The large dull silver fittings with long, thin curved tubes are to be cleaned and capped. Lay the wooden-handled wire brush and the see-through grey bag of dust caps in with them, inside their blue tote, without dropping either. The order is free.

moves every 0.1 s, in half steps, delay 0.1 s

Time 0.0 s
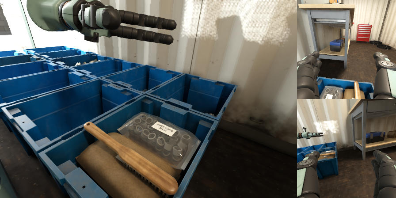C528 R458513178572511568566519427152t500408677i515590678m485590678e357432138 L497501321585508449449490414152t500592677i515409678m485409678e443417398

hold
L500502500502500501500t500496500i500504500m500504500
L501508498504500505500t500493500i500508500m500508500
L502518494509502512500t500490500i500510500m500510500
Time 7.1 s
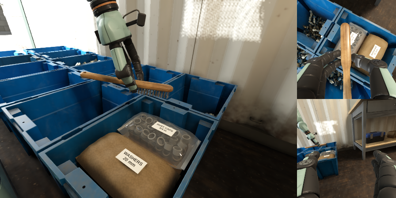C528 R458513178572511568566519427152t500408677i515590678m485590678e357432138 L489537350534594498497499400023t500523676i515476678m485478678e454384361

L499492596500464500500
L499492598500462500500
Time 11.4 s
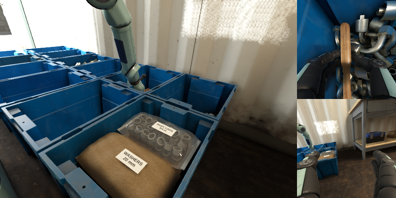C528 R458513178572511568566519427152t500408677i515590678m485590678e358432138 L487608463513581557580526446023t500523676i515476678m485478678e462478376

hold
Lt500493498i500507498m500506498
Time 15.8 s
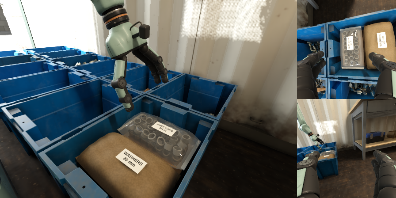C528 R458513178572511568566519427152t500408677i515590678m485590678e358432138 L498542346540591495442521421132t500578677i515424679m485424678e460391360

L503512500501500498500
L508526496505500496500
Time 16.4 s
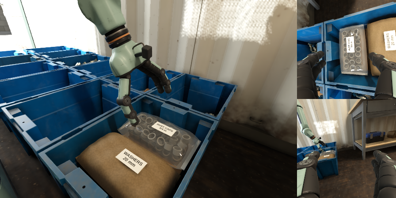C528 R458513178572511568566519427152t500408677i515590678m485590678e357432138 L502554344544590500443528423132t500578677i515424679m485424678e468401355

L518568486508500493500
L511552489505500496500
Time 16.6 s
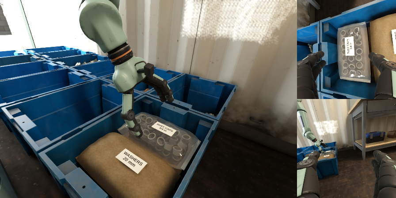C528 R458513178572511568566519427152t500408677i515590678m485590678e357432138 L504562342547588503444532424132t500578677i515424679m485424678e474410352

L501534486501500498500
L494524482498500503500
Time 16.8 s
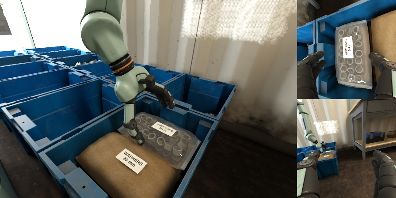C528 R458513178572511568566519427152t500408677i515590678m485590678e358432138 L505567342547588504444534424132t500578677i515424679m485424678e477416350

L494520488492500507500
L499526494487500510500
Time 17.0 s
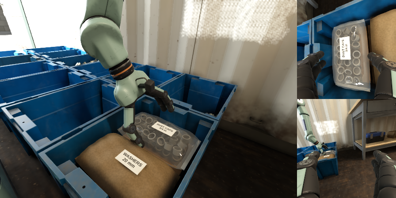C528 R458513178572511568566519427152t500408677i515590678m485590678e358432138 L504569340546589503444532424128t500574677i515424679m485424678e478419349

L506532502482500514500t500506499
L508534503479500514500t500508499
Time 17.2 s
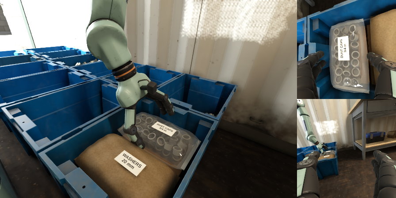C528 R458513178572511568566519427152t500408677i515590678m485590678e358432138 L505571340543590498443526422126t500572678i515424679m485424678e477420352

L506534505482500514500t500509498
L506534502483500512500t500510498
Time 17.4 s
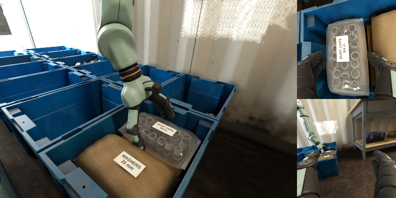C528 R458513178572511568566519427152t500408677i515590678m485590678e358432138 L506574340538592491442517420128t500574678i515424679m485424678e475422358

L504534498487500510500
L504532501488500509500t500508498
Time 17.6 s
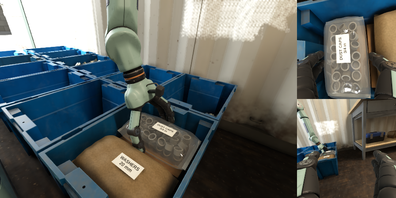C528 R458513178572511568566519427152t500408677i515590678m485590678e357432138 L506577340535593487441510420131t500577677i515424679m485425679e474425363

L503530502489502507500m500498499
L505532504489502507500m500497499
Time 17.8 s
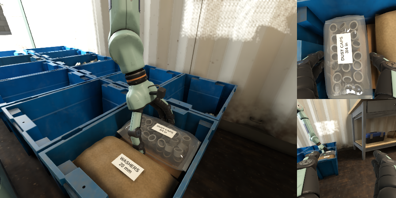C528 R457513177572511568566519427152t500408677i515590678m485590678e357432138 L507579340533593485442508419131t500578677i515424679m485426679e473427365

Lt500507498i500498499
Lm500493499
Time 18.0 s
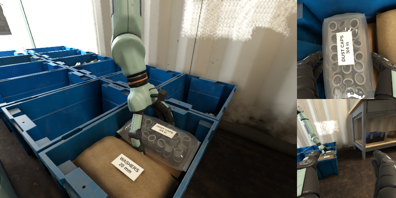C528 R458513178572511568566519427152t500408677i515590678m485590678e357432138 L507581340532593483441505419128t500578677i515426679m485428679e472429367

R500500500 Li500496498m500492498
Li500495498m500490497
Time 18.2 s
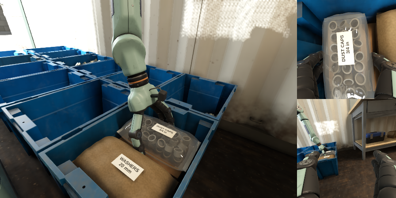C528 R458513178572511568566519427152t500408677i515590678m485590678e357432138 L507581340532593482441505419128t500578677i515427679m485429680e472429368

Li500494498m500489497
Lt500500499i500497499m500498498
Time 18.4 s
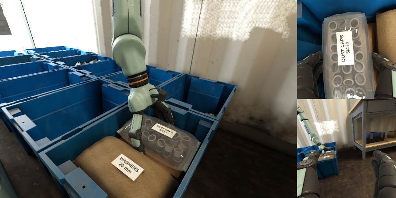C528 R458513178572511568566519427152t500408677i515590678m485590678e357432138 L507581340531593482441505420128t500578677i515427679m485429679e472430368

Lt500499500m500501499
Lm500502499
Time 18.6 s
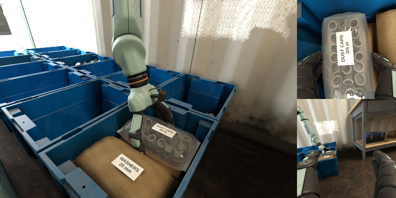C528 R458513178572511568566519427152t500408677i515590678m485590678e357432138 L507581340531593482441504420127t500577676i515427679m485429679e472430368

Lt500498500i500499499m500498499
Lt500492501i500503500m500502500
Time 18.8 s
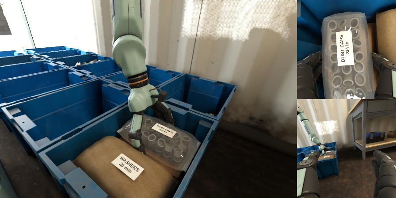C528 R458513178572511568566519427152t500408677i515590678m485590678e357432138 L507581340531593482441504420125t500576676i515427679m485431679e472430369

Lt500486502i500508501m500507501
Lt500482502i500511501m500511501
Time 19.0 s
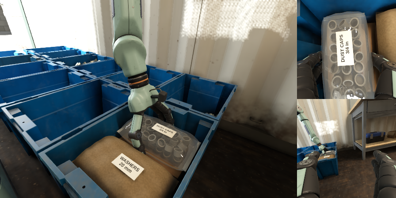C528 R458513178572511568566519427152t500408677i515590678m485590678e357432138 L507582340531593481441503420123t500575676i515427679m485431678e471430369

R500500500 Lt500484502i500511502
Lt500483502i500513502m500510501
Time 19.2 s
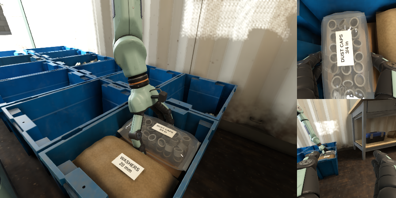C528 R458513178572511568566519427152t500408677i515590678m485590678e358432138 L507582340531593481441503420119t500572677i515429679m485434679e471431370

hold
L500496503i500512501
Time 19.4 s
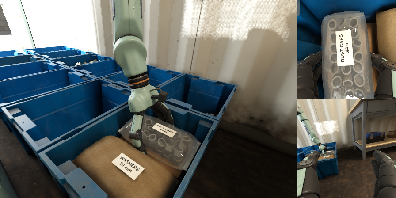C528 R458513178572511568566519427152t500408677i515590678m485590678e357432138 L507582340531593481441503420116t500571677i515430679m485435679e471431370

L499484502
L498458499
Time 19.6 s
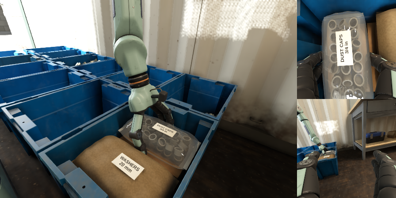C528 R458513178572511568566519427152t500408677i515590678m485590678e357432138 L507581340530593481441503420114t500570677i515430679m485435679e471430370

L498426499
L498400499
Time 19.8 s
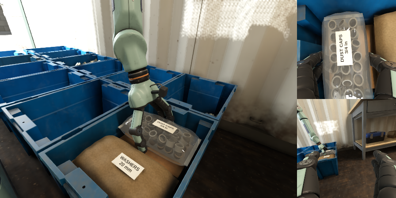C528 R458513178572511568566519427152t500408677i515590678m485590678e357432138 L507576340530593481441503419113t500568678i515430679m485436679e471427370

R500500500 L498388499
L500384500
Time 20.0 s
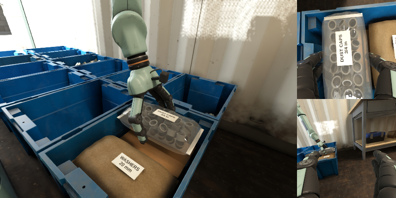C528 R458513178572511568566519427152t500408677i515590678m485590678e357432138 L506565340531593481441503419112t500568678i515431679m485436679e468418369

L500386503500498500500
L499392517500492500500
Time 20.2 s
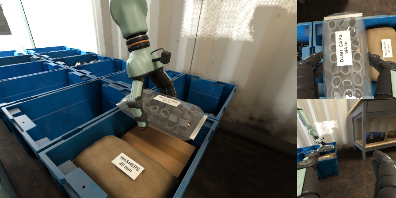C528 R458513178572511568566519427152t500408677i515590678m485590678e357432138 L506553340531593481441503419112t500567678i515431679m485436679e464406368

L498402539500482500500
L495426562500474500500
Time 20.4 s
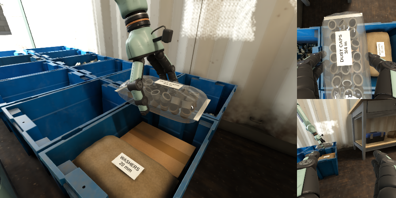C528 R458513178572511568566519427152t500408677i515590678m485590678e357432138 L506542342531593483444503417111t500567678i515431679m485436679e459396367

L493458581502466501500
L494486589502462501500
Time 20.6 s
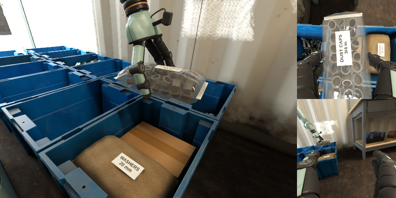C528 R458513178572511568566519427152t500408677i515590678m485590678e357432138 L506535349533593486453504412111t500567678i515431679m485436679e453388368

L494500589500460500500t500486500i500515501m500512500
L493506591500460500500
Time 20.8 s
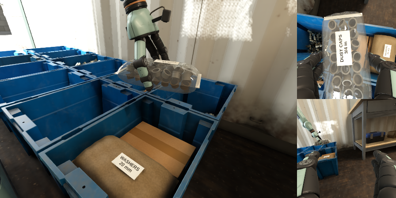C528 R458513178572511568566519427152t500408677i515590678m485590678e358432138 L505535359534594491466504406111t500567678i515431679m485436679e450386370

L493508591503462500500
L494508589503462500500
